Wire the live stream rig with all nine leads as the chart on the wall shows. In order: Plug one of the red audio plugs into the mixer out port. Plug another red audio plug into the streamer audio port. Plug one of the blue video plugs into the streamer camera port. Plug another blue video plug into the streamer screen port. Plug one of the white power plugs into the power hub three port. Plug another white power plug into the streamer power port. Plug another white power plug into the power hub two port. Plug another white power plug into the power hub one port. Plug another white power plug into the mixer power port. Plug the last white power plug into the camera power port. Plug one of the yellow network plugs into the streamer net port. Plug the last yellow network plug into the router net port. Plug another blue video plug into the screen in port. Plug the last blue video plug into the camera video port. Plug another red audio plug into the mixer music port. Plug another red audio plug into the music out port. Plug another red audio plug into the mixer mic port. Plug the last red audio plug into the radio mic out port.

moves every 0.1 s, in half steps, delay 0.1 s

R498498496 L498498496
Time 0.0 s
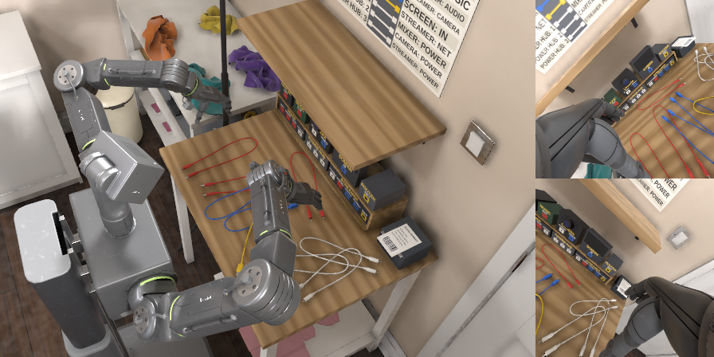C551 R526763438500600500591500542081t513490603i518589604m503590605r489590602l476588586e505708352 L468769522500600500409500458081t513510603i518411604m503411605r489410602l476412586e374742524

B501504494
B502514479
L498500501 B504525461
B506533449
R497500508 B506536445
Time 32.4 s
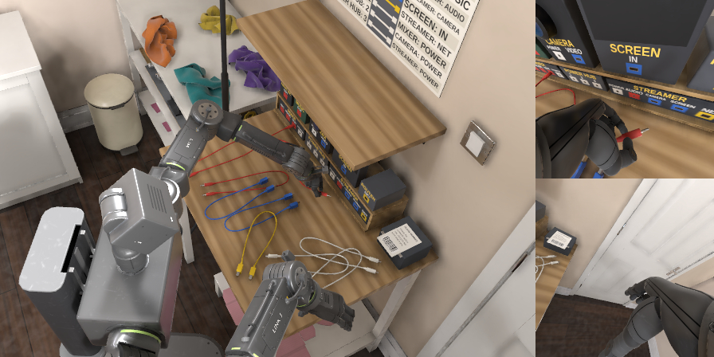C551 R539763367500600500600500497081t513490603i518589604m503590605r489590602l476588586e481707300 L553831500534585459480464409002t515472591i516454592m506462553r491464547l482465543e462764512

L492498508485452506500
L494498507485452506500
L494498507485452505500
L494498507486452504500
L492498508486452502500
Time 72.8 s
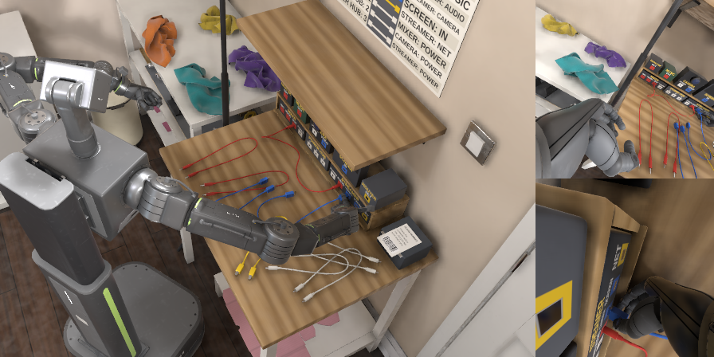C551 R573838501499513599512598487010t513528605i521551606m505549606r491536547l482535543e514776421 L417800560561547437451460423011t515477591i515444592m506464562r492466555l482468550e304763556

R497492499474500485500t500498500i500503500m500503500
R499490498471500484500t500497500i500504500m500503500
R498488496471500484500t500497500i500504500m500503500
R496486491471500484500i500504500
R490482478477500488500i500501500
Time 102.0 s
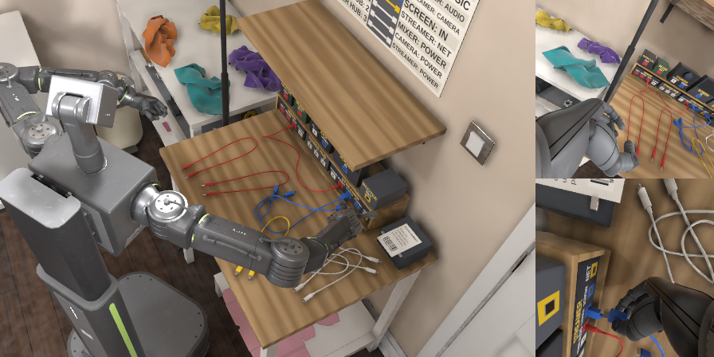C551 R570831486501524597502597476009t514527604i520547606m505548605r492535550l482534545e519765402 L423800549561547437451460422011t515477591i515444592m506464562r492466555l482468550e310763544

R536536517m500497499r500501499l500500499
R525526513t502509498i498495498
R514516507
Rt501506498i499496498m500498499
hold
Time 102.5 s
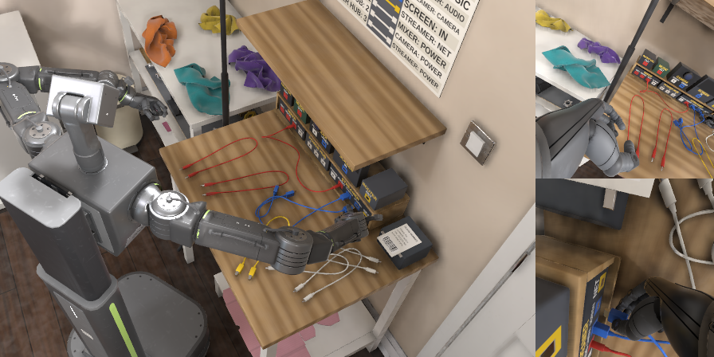C551 R575837488501524597502597476009t514527605i520548606m505548605r492536549l482534545e522768410 L423800549561547437451460423011t515477591i515444592m506464562r492466555l482468550e310763544

Rl501500501
Rr500499501
hold
hold
R503500501503498501500t502511497i499494498m500497498
R508502503503496503500t502513496i499493498m500496498r500501498l500500499
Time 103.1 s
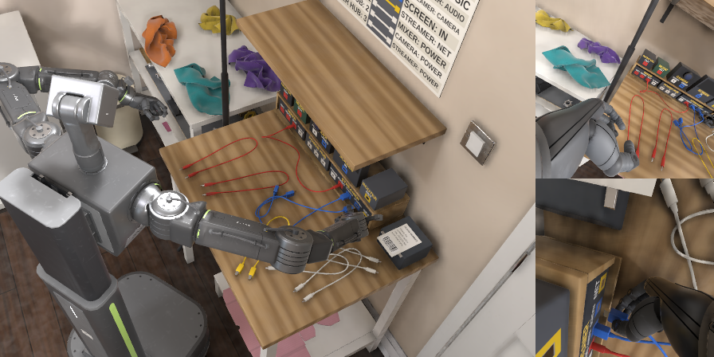C551 R576837488501524597502597476009t514527604i520547605m505548605r492535550l482534545e522768410 L423800549561547437451460423011t515477591i515444592m506464562r492466555l482468550e310763544

R511506506504494505500l500500498
R513506505503494507500i498493498
R509504505r499501498l500501499
R506500504l500501499e499516513
R505498502e500514509
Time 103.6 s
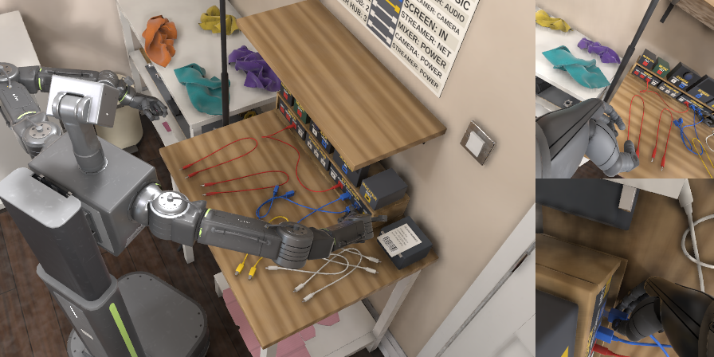C551 R578838490497522598499598478008t514527604i520548606m506548605r491536547l482535543e522771415 L423800549561547437451460423011t515477591i515444592m506464562r492466555l482468550e310763544

R505498502e499516507
R506498504
R506500504
R503498503
Rt502513496i499492497m499495498
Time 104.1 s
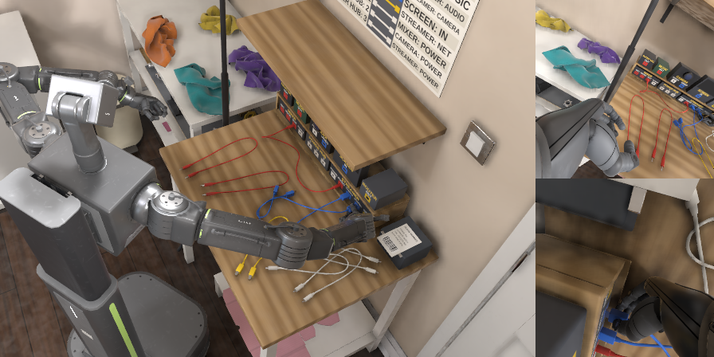C551 R579838490497522598499598478008t513527604i520547606m506548605r491536547l482535543e522773416 L423800548561547437451460423011t515477591i515444592m506464562r492466555l482468550e310763544

Rt503514496i498491497m499494498
Rt503516495i498491496m499494497
Rt503517494i498490496m500493497
hold
R500498500502502499500t504521492i498488495m499492496
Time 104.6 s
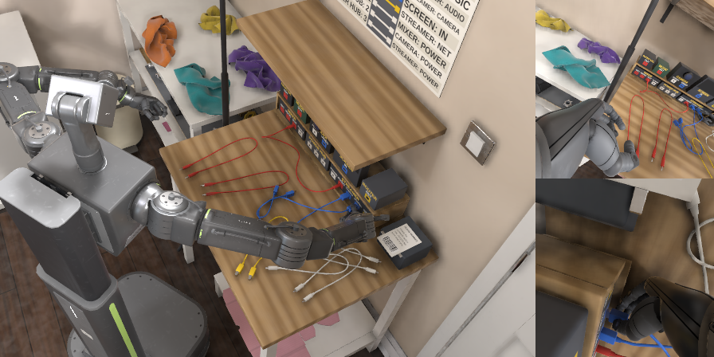C551 R579838490497522598499598478007t513528604i520547606m506547605r491536547l482535543e522773416 L423800548561547437451460423011t515477591i515444592m506464562r492466555l482468550e310763544

R501500502504504498500t505533483i496482492m498486492r500500501
R501500502507508497500t507539476i495478489m498482489
R500500504509510496500i495478488
R500500504508512494500t507539475i496478488m496481489r500500499e497508484
R504500505i496477488
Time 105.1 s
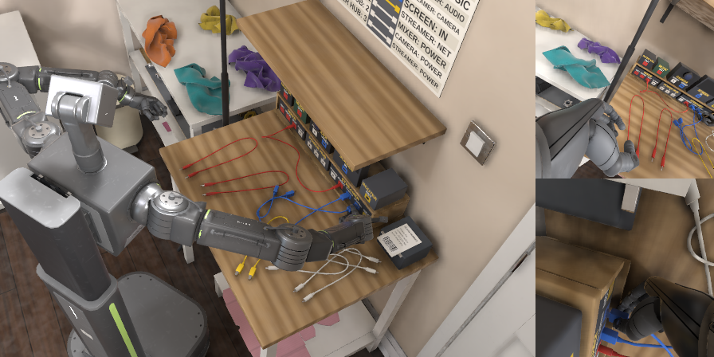C551 R579838490501518598500598482006t513529604i519547606m506547605r491536548l482535543e522773414 L423800548561547437451460423011t515477591i515444592m506464562r492466555l482468550e310763544

R507498506
R512498508502502499500
R513498510e499516513
R514496507
hold
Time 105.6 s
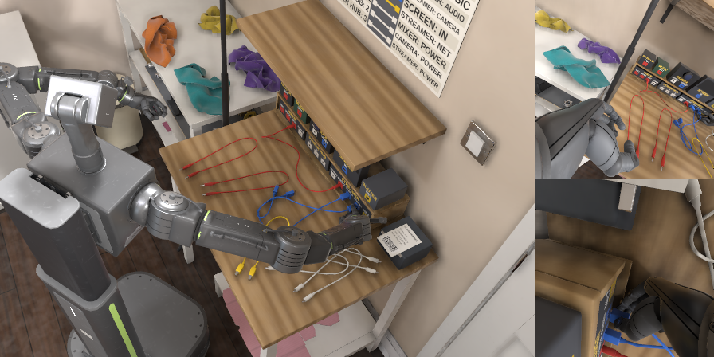C551 R580839491503517598500599483005t512530604i519547606m505547605r491536547l482535543e521775414 L422800548562547437451460423011t515477591i515444592m506464562r492466555l482468550e310763544

R511496506
R508496508
R505496507
R505498507
hold
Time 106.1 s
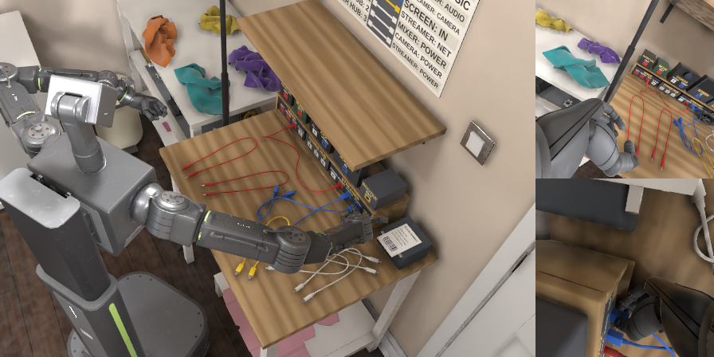C551 R581839491503517598500599483005t512530603i519547606m505548605r491536547l482535543e521776415 L423800548562547437451460422011t515477591i515444592m506464562r492466555l482468550e310763544

Rt509538476m498480487
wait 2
R503498503t508532482i496480490m498483490
R498498501t507525489i497484493m499487494
R498498501t506521492i497486494m499489495
R496498500t505517493i499488495m498491495
Rt505516495i502490496m497492496
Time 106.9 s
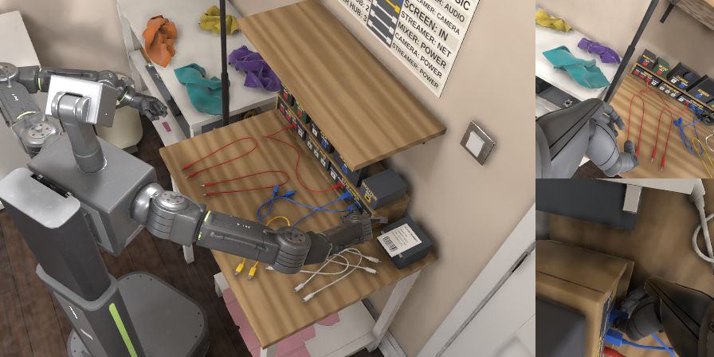C551 R580839491503517598500599483007t514528604i518547606m507547605r491536547l482535543e521776414 L423800549561547437451460423011t515477591i515444592m506464562r492466555l482468550e310763544

R493496499t505514496i500491497m498493497
Rt504513496m499494497
R496498500t503512496i498492497
Rt502511496m500495497
Rt502511497
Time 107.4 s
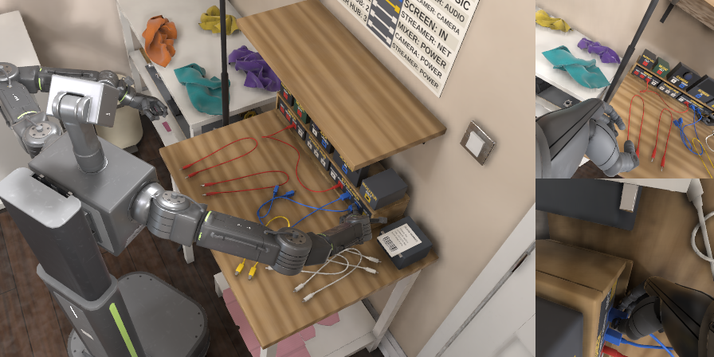C551 R580839491504517599500599483007t515528604i520548606m505547605r491536547l482535543e521775413 L423800549561547437451460423011t515477591i515444592m506464562r492466555l482468550e310763544

Rt501507498i499494498m500497499
Rr500500501l500500501
Rt500506499i499496499m500498499
R497496499497500499500t500502499i500498499m500499499r500499500l501500500
R497496499494500496500t500499500i500501500m500500499r500500499l500500499
R497494499485500491500m500501500
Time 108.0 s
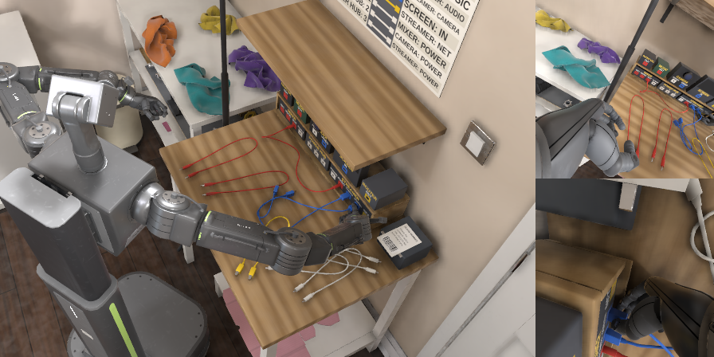C551 R580839491504518598501598482010t515526605i521549606m506548605r491536547l482535543e521775413 L423800549561547437451460423011t515477591i515444592m506464562r492466555l482468550e310763544

R497492499479500487500t500498500i499502500m500502500
R497492499474500485500t500498500i499502500m500503500
R497490499471500484500t500496500i500504500m500504500
R498488494471500484500t500498500
R496486491471500484500t499500500i500504500m500503500r500500501l501500501
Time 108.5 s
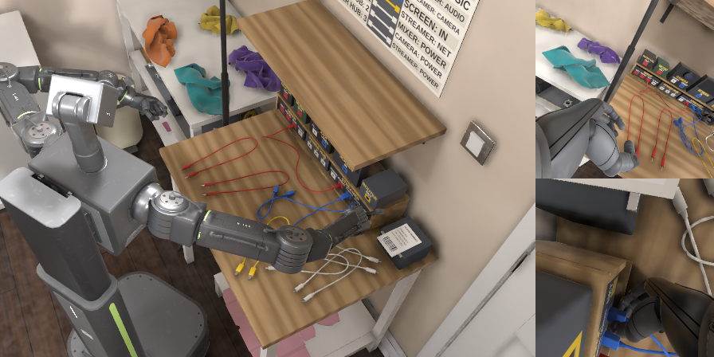C551 R580838491506533594510594466018t515523605i520553606m506552606r491536547l481535542e522771412 L423800549561547437451460423011t515477591i515444592m506464562r492466555l482468550e310763544

R490480476477500488500r500499503l501498504
R480472463483500492500i500501499
R461460445491500495500t499501500l500499503
R443448435r500500502l500500502
R425438432l500500502
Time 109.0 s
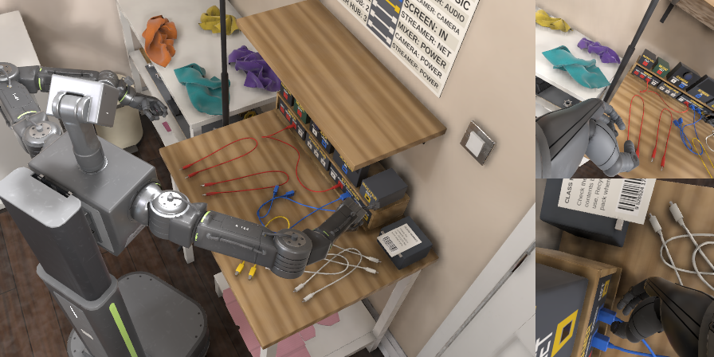C551 R575833483509543590515589456018t514524605i520555605m506554606r491535550l482533547e519766403 L423800549561547437451460423011t515477591i515444592m506464562r492466555l482468550e310763544

R415436439t499500500l500500502
R423444453r500500502
R439458465l501500501
R463474479l501500501
Rr500500502
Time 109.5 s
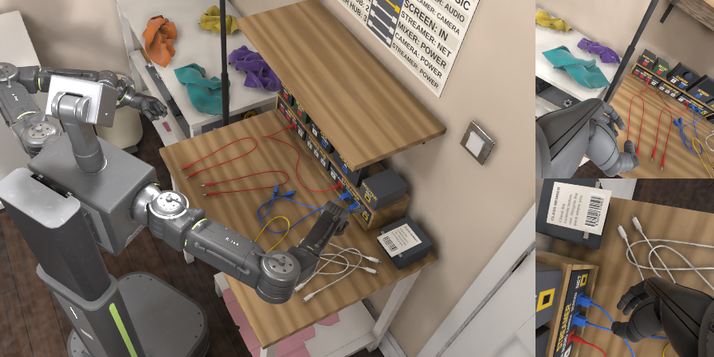C551 R562823474509543590515588456018t513524605i520555605m506554606r491535553l482533549e512762387 L423800548561547437451460423011t515477591i515444592m506464562r492466555l482468550e310763544

Rl500500501
hold
Rr500499501
hold
R496498500
R489496505498494496500
R476492510498486494500
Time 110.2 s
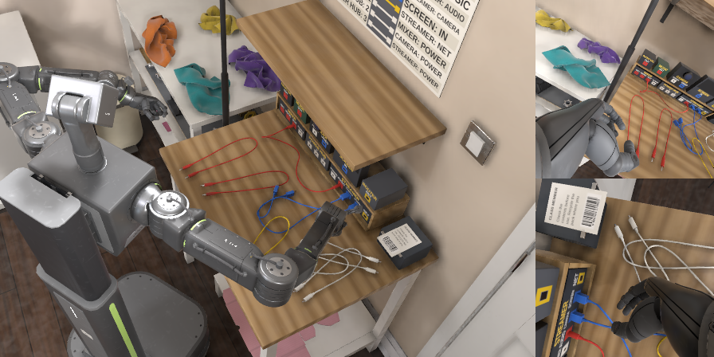C551 R561823474508543590515589456018t513524605i520555605m506554606r492534555l482533550e511762386 L423800549561547437451460423011t515477591i515444592m506464562r492466555l482468550e310763544

R455486522497470488500
R434480533496456482500
R416474543496442476500
R401470549496434471500
R395468554498430470500
